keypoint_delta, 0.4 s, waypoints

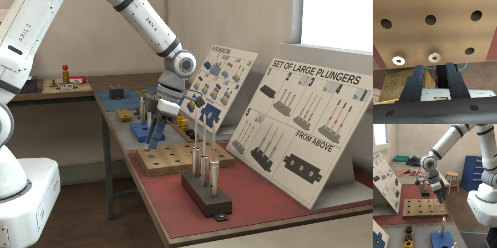R -98 334 1061, -36 93 -11, 29 0 -96, 32. Camera 392, 0 26 97, 100 2 0

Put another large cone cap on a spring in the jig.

R500526500
